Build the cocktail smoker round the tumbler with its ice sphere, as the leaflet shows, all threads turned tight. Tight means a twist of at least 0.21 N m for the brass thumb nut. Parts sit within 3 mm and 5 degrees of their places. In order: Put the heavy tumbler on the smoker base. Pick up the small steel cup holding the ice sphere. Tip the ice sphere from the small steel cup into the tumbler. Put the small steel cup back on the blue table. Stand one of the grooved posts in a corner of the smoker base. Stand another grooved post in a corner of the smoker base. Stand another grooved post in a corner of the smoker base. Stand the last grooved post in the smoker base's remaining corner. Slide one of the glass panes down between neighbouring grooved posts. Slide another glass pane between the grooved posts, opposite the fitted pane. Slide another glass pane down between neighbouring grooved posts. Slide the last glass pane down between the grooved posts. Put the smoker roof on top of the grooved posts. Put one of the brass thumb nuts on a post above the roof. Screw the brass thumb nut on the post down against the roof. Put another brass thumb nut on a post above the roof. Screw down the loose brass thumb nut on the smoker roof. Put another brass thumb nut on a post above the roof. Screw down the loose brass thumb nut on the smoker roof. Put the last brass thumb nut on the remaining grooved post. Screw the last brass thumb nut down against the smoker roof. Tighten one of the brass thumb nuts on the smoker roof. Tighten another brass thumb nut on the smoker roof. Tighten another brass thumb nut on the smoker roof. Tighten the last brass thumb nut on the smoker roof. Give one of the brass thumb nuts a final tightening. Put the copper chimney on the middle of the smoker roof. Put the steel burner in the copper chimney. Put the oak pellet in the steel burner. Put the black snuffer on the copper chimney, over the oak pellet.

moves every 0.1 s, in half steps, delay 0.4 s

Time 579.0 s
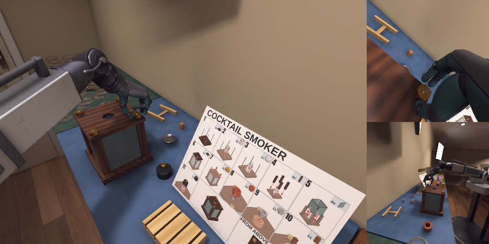C535 R460596403500600500568500573034t515523622i524572623m507572623r491531578l482532570e436548356

hold
R501502498
hold
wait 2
Rt500503500i500498500m500496500
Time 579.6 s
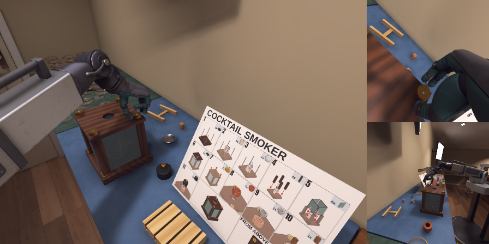C535 R460596403501600500567499574034t515523622i524572623m507572623r491531578l482532570e436548356

R502500501t500505500i500497500m500495500
Rm500495500
Rt500504500i500497500m500495500
R503500500499502502500t500504500i500497500m500495500
Rt500499500i500497500m500495500
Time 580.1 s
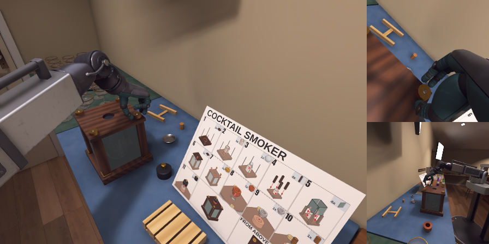C535 R460597403501600500567499574030t515525622i524570623m507569623r491531578l482532570e436549356

Ri500497500m499500500
Ri500497500
R503500500500502500500i500497500
R503500500500508500500i500497500
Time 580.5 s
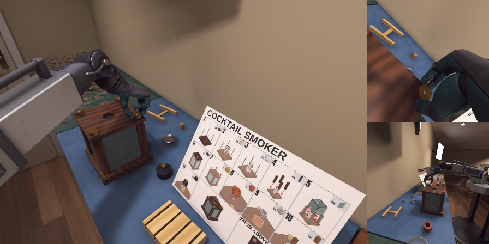C535 R460597403500600500568500573024t515527622i524567623m507565624r491531578l482532570e436548356

R503500500500516500500i500496500
R503500500500520500500t501506499i499499500m500496499
R504500498500522500500t501514496i499495498m500492497r500499496l501500498
R504500498500522500500t501515496i498494498m500492497l502499496
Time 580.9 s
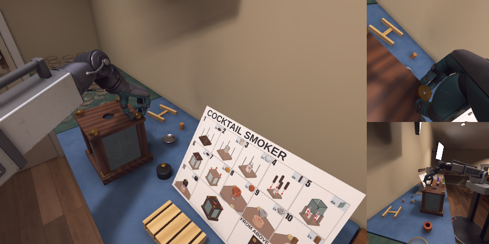C535 R460597403500600500570500571024t515526622i524564623m506566623r491531578l482532570e436548357

R503500500500524500500t502517495i499492498m500492497r500499496
R503498500500524500500t503519493i498491497m500490496r500499496l501499496
R504498498500520500500t504522492i498490497m500489495r500499496l501499496
R504498498500512500500t506525490i498488496m499487494r500499496l501499496
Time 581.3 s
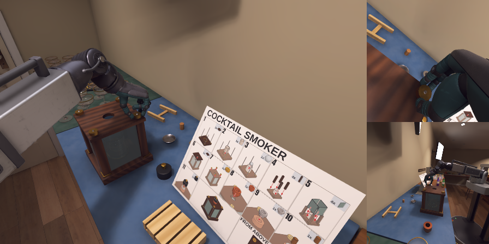C535 R460597403500600500580500560021t514528621i524563623m506564623r492531576l483532568e433548359

R504498498500508500500t507528488i498487496m499485493r500499496l501500496
R503500500500498500500r500499496
Rt508527488r500499496l500500498
Rt509527488r500499496l500500498
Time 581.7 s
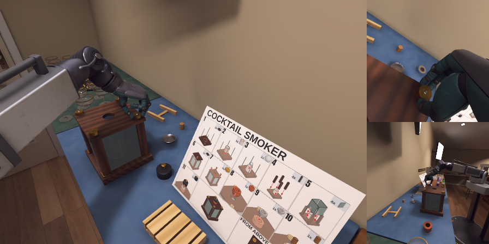C535 R460597403500600500588500548020t512529621i524562622m507564623r492530572l484530563e431548362

hold
Rr500500496l500501498
R503498500500504500500t509529488i496487496m499484493
R504498498500508500500
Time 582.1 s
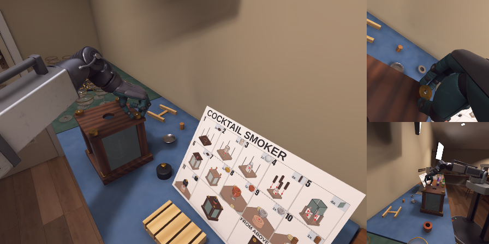C535 R460597403500600500587500549019t513529621i525562622m507564623r492528567l483530558e431549362

R504498498500512500500t509529487r500500497
R504498498500514500500
R504498498500512500500
R504500498500498500500
R502498497
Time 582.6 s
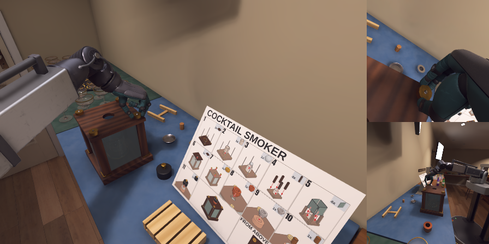C535 R460597403500600500589500545020t513529621i524562622m507564623r492528565l483531557e431548363

hold
Rt503527488i498487496m498483492
hold
hold
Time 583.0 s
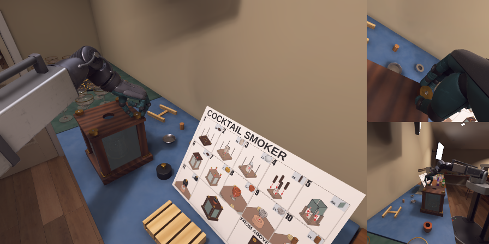C535 R460597404501600500590499544018t518530621i523561622m507564623r492528564l483531556e430548363

R501500498500500500500t502527488i498488496m500484493
hold
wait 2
R503500500500500500500t501527488
hold
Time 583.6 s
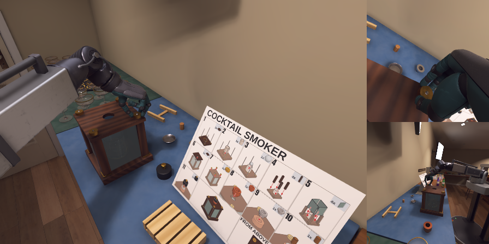C535 R460597404501600501590499545018t517530621i523560622m505564623r492528564l483531556e430549363

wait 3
Rt500516495i499494499m500491497r500500499
Rt500501500i500499500m500499500r500500499
Rt500499500i500501500m500501500r499500500
Rr499500500
R501500498t500500499i500501499m500501499r500500499
Ri500501500m500501500r501500500
Rt500496500i500504500m500504500
Rt499494500i500508500m501506500r500500504l500500506
Rt499495501i500509501m501505500r499502509l500500505
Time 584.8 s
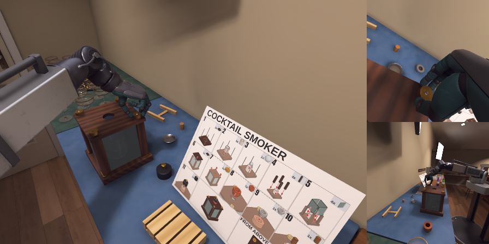C535 R460597404501600500590499544022t517527621i523563622m505566623r492528565l483531556e430549363

Rt499498501i500506501l499501509
Rt499500501i500502501r499501504l500500504
Rr499501505l499501507
Rt499501500r500501503l500501506
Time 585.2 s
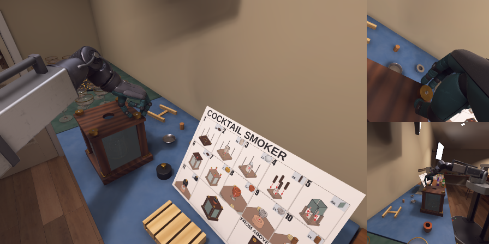C535 R460597404501600500590499544033t516523621i524570622m506571623r492529569l483531560e430549363

Rr500501503
Rr500501502
hold
R504498498
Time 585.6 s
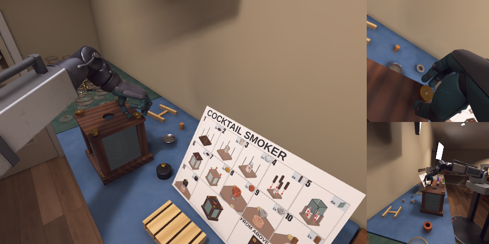C535 R460597404501600500590499544034t515522622i524572623m506572623r491531576l482531568e430549363

R504498495499498502500
hold
R503500500500486500500
R502500501500456500500
R503500500500432500500
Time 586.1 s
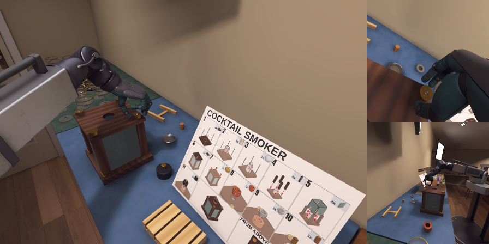C535 R460597403500600500589500545034t515523622i524572623m506572623r491532578l482532570e430548363

R504498498500422500500
R503498500500420500500
R502500501500422500500
R503500500502436501500
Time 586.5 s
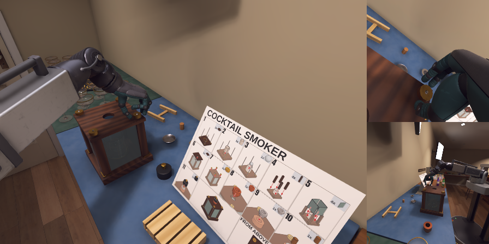C535 R460597403500600500573500568034t515523622i524572623m506572623r491532578l482532570e435548358

R504500498502466501500
R503500500
hold
hold
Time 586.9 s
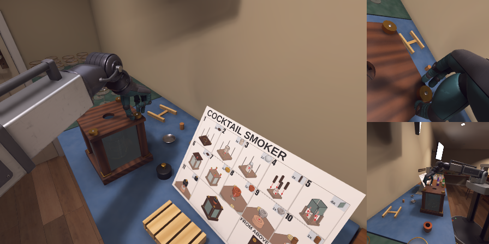C535 R460596404501600500526500596034t515523622i524572623m506572623r491532578l482532570e446548352

R504500498
R505500496
hold
hold
hold
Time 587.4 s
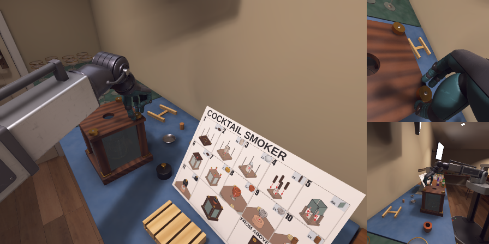C535 R460596403501600500522500597034t515523622i524572623m506572623r491532578l482532570e447548352

Rt500504500i500493500m500497500
Rt500505500i500492500m500495500
Rt500505500i500491499
R503500500t500505500i500492499m500495500
Rt500499500i500496500m500495500
Rt500499500i500499500m500495500
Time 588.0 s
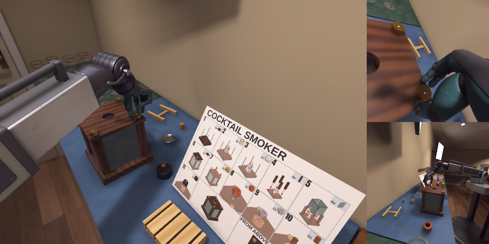C535 R460597403501600500522500597030t515524622i524569624m506571623r491532578l482532570e447548352

Rm500495500
R503500500500502500500t501514496i499494499m500496498r500499498l500500499
R501500498500504500500t502524492i498488497m500490495r500499496l501499497
R502500497500508500500t503526490i498486496m500489494l502499496
R504500498500514500500t503522492i498488497m500490495r500499496l502500496
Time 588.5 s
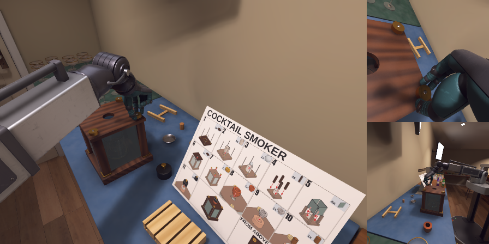C535 R460597403501600500522500597023t515525622i524563623m506564623r491532578l482532570e447548352

R503498500500520500500r500499496l502500496
R503498500500522500500r500499496l501499496
R503500500502522501500m499489496r500499496l501499496
R504498498502522501500t505523491i497488496m499488495r500499496l500499496
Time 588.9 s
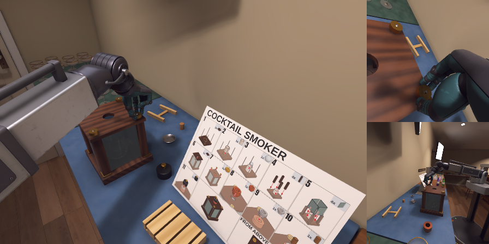C535 R460597403501600500528500596019t515529622i524562623m506564622r491531575l483531566e446549352

R504498498500524500500t507526489i497487496m499487494r500499496
R503500500500496500500t508527489i497485496m499486494r500499496l500500497
Rt509527489r500499496
Rr500500496
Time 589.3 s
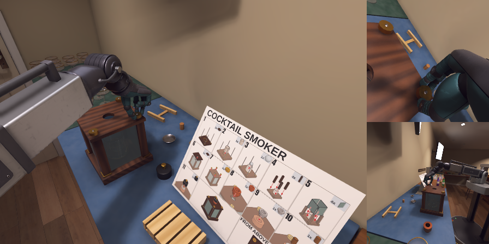C535 R460597403500600501544499590019t512529622i524562623m506564623r492529571l484530561e442549353

hold
hold
R503500500500502500500t509531486i497484495m500485493r500500497l501501500
R504500501500508500500t510531486
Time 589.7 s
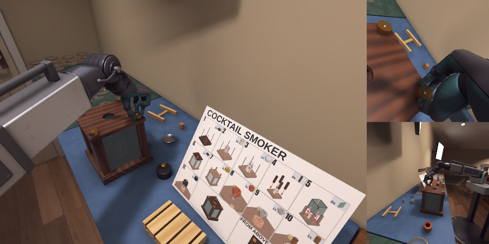C535 R460597403500600501542499591018t512529622i524561623m505563622r492528566l483530557e443549352

R507500500500512500500
hold
R504502501500504500500
hold
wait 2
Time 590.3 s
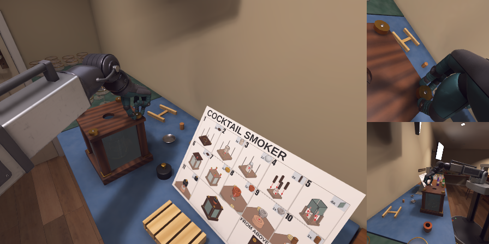C535 R460597403500600501546499589018t512529622i525561623m505563622r492528565l484531556e442549353

R504500501500506500500t511531486m500486494
R504500501502512501500
R504502501502514501500
R504502501500512500500t512531485i495483494
R504500501500508500500
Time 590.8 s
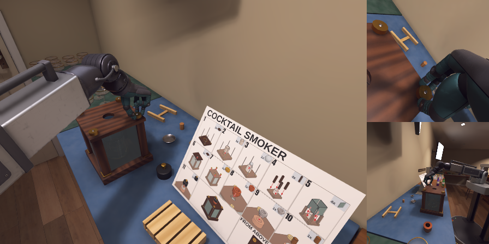C535 R460597403500600501547499588018t512529622i525561623m505563622r492528565l484531556e441549353

hold
Rt514532485
hold
R503500500500500500500
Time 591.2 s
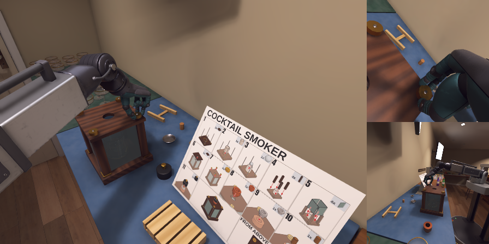C535 R460597403500600501554499584018t512529622i524561623m506564622r492528565l484531556e440549354

hold
hold
hold
R503500500500500500500
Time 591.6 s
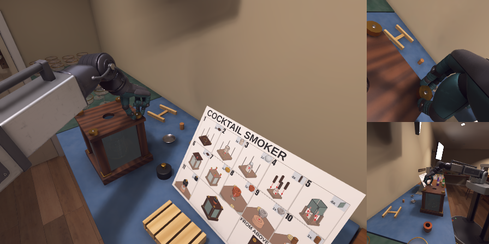C535 R460597403500600501554499584019t512529622i524561623m506564622r492528565l484531556e440549354

Rt515532485
hold
hold
Rt513531487i497483495
Rt495508497i499493498m500493497r500500499l500500501
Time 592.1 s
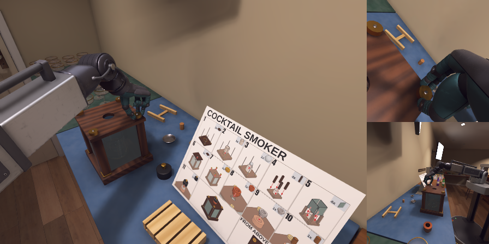C535 R460597403500600501553499585019t513529622i523561623m506564622r492528565l484531556e440549354

Rt488478509i501504501m500503501r500500501l500500501
Rt487477508i501505501r499500500l501500500
Rt487477508m500504501r500500499l501500500
Ri501503500m500503500r500500499
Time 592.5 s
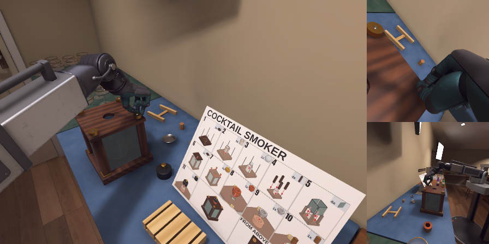C535 R460597404500600501554499584000t529551613i522557622m506560621r492528565l483531556e440549354

Rt488479506i501503500m500503500
Rt488471506i501507500m500506500r500500501l500500502
Rt486469505i500508500m500507500r500501506l500499505
Rt484470505i500507500l499501507
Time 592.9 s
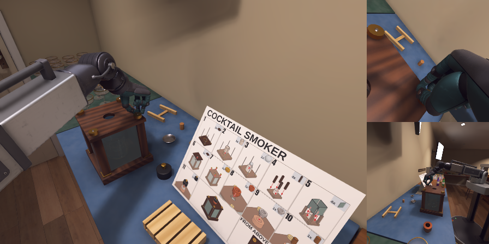C535 R460596404500600501554499584004t526544616i523562623m506565622r492528565l484531556e440548354

Rt491488501m500502500r499500506l499501510
Rt500505500r499501503l499501508
Rt504511500i500501500r499501503l499501504
Rt505511499r500501503l500501502
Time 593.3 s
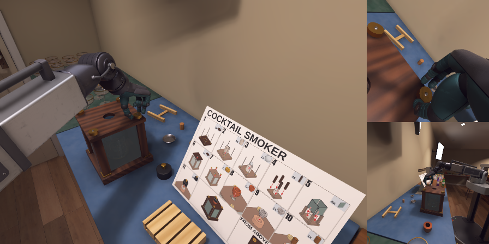C535 R460597403500600501554499584041t513514622i524570623m506572622r492529570l483530560e440549353

Rr500501503l500501502
Rt501501500i500503500m500503500l500501502
R503488500500502500500t500497500i500504500m500504500r500501502l500500503
R504470501500504500500
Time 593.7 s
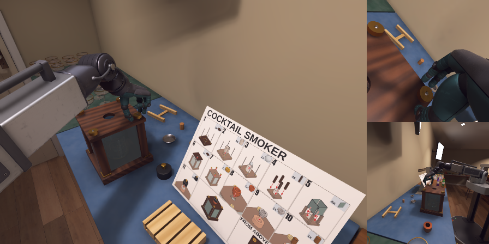C535 R460597403500600501554499584037t514520622i524572623m506572622r491530575l482532567e440549354

R494464515499500502500
R474470538499496502500
R456482557500494500500
R447496570500492500500
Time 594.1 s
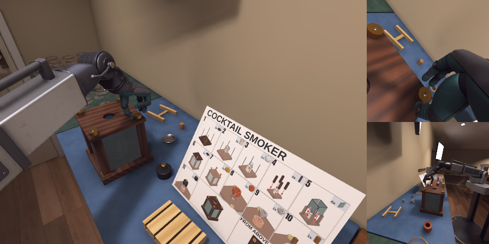C535 R460594403501600501555499583040t515520622i524575623m506575622r491531578l482532570e439546354

R442502576500492500500
R441504578500492500500
R447506570500492500500
R456510562502492501500
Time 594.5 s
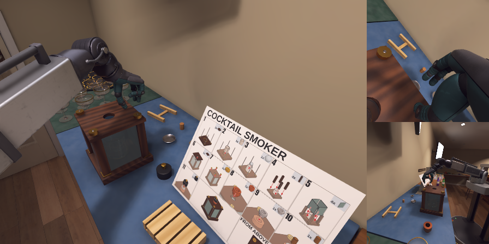C535 R451590415500600500552500586042t514519622i524576623m506576622r491531578l482532570e433542365

R471522541
R488534516
R499530502
hold
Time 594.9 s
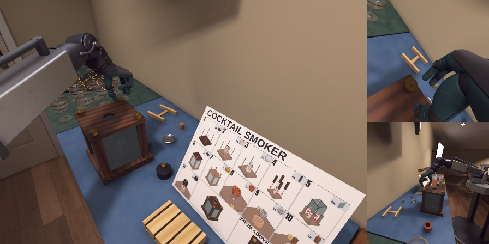C535 R439591431500600500546500589042t514519622i524576623m506576622r491531578l482532570e425543379

hold
hold
hold
hold
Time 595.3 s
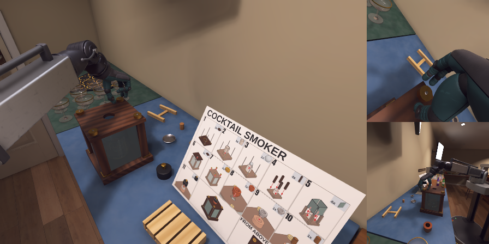C535 R437597433500600500546500589042t514519622i524576623m506576622r491531578l482532570e423548381

hold
R503498500
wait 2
R503500500499498502500t501501500m500501500
R503500500499496502500t501504500i500497500m500497500
R506500499500494500500t501505500i500499500m500499500r500500499
R506500499500492500500t501514497i499494499m500494499r500499497l501500498
R504500498500492500500t500501500i500498500m500499500r500500499l500500501
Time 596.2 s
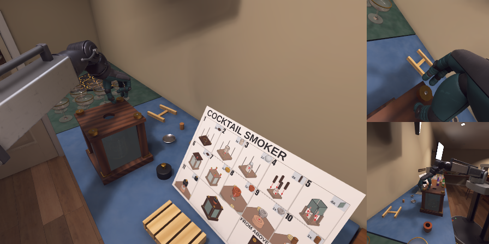C535 R437597433500600500545500589042t515519622i524576623m506576622r491531578l482532570e424548381

Rt500503500i500498500m500498500l501500500
Rt501511498i500495500m500495499r500500497l501500498
Rt501518495i499491499m500491498r500499496l502499496
Rt499495501i500501500m500501501r500500501l500501502
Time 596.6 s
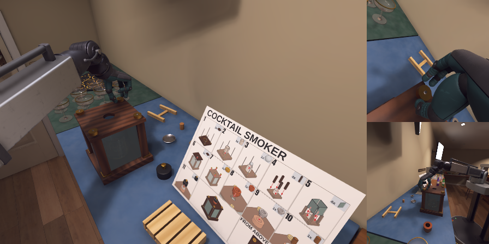C535 R438597433500600500541500591030t516527621i523571622m506572622r492531577l482532569e425548381

Rt499496501i500502501m500503502l500501503
Rt500503499i500501500m500501500r500501502
Rt502518495i499492499m500492498r500499497l501500498
Rt503529489i499485497m500485495r500499496l501499496
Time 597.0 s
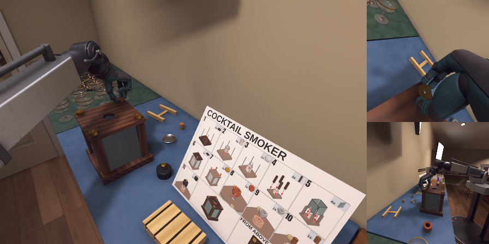C535 R438597432500600500540500592023t516529621i523567622m506567621r492530575l483531567e425548381

Rt503530487i499486496m500486495r500499496l502499496
Rt503529487i499487496m499488495r500499496l502499496
Rt503529487m499488495r500499496l501500496
Rr500499496l501499496
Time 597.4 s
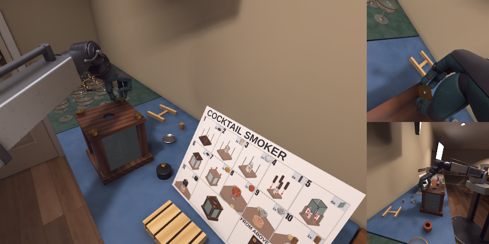C535 R438597432500600500540500591020t516530621i523565622m506566622r492531576l482532568e425548381

R504498501500502500500r500499496l501499496
R504498501500506500500r500499496l501500496
R503498502500512500500
R503498502500518500500r500499496
R504498501500522500500r500499496l500500498
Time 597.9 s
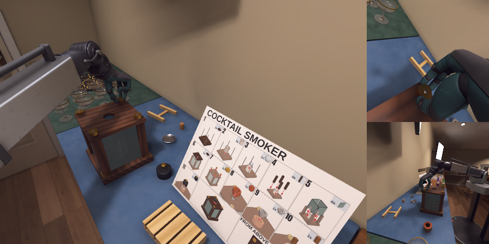C535 R438597432500600500541500591019t516530621i524564622m505565621r492529571l484531562e425548381

R506498502500522500500
R506498502500522500500
R504498501501522498500t507530486r500501498
R506498502501524498500
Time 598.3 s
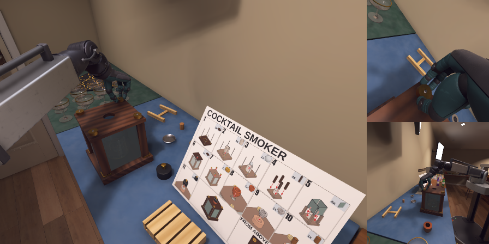C535 R437597432500600499550501587019t514531621i524564622m505565621r492528568l484531558e423548382

R507498500500524500500
R507498500500524500500i497488497r500501498
R506498502500522500500
R506498499500522500500
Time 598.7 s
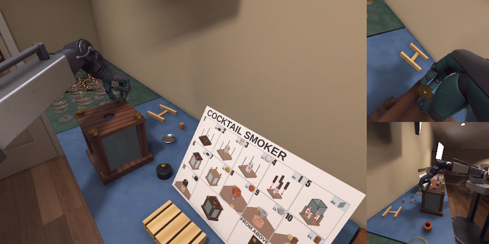C535 R437597432500600500563500578019t513531621i524564622m505565621r492528565l484531557e419548384

R506498499500518500500
R507498500500512500500t509530486r499500498
R507498500500508500500
R503500500500500500500
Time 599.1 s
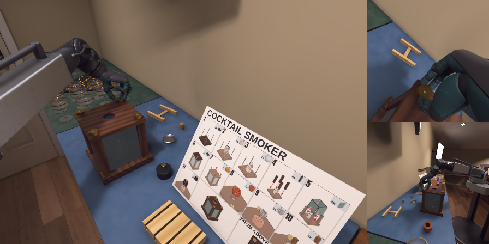C535 R437597432500600500575500567019t513530621i524564622m505565621r492529565l484531556e416548386

R504500501500496500500
hold
hold
hold
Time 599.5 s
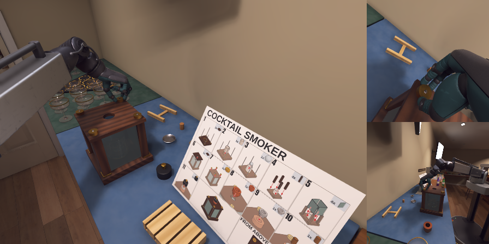C535 R437597432500600500579500561019t513530621i523564622m505565621r492529564l483531556e415548387

hold
Rt510530485i498487496
R506498502500504500500
R506498502500510500500
R508500503500514500500
R506500502501518498500
R506498502501518498500
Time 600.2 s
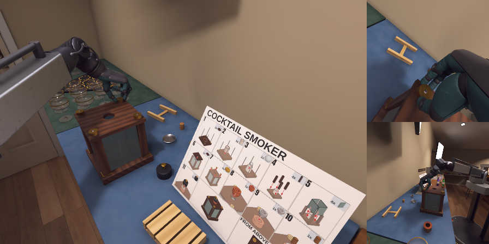C535 R437597432500600500578500563019t514530621i524564622m505565621r492529564l483531556e416548387

R506498502500518500500
R507498500500514500500
hold
hold
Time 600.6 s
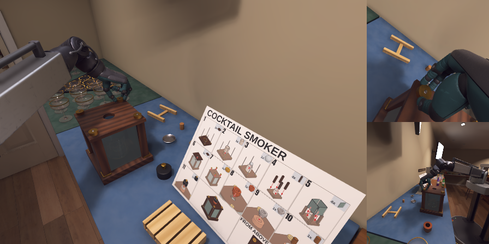C535 R437597432500600500584500554019t514530621i524563622m505565621r492529564l483531556e414548389

R507498500500504500500
R507500500500508500500t511531485m500489496
R506498502500512500500
R507498500500510500500
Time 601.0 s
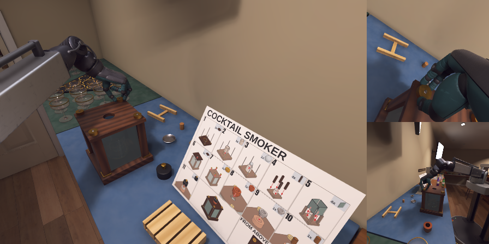C535 R438597432500600500587500549019t514530621i524563622m505565621r492529564l483531556e413548390

hold
hold
R503500500500500500500
hold
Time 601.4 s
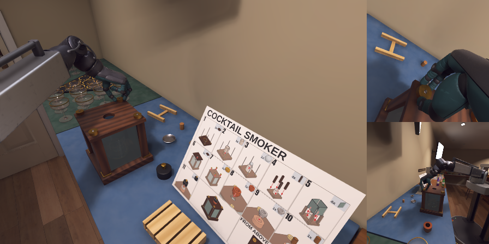C535 R437597432500600500590500544019t514530621i524563622m506565622r492529564l483531556e412548392

hold
hold
R503500500500500500500
hold
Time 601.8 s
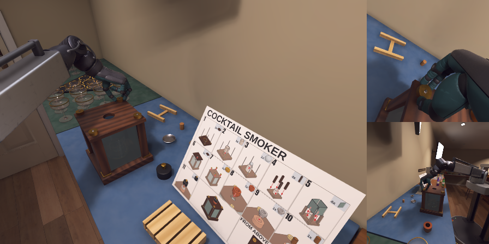C535 R437597432500600500589500545019t514530621i524564622m506565622r492529564l483531556e412548391

Rt512531485i497486496m500487495
hold
Rt511528487i497487496m500488495l500500501
Rt505513496i499494499m500495498r500500499
Rt499500500i500499500m499500500r501500500l501500500
Rt499499500i501500500m499501500r501500500l501500500
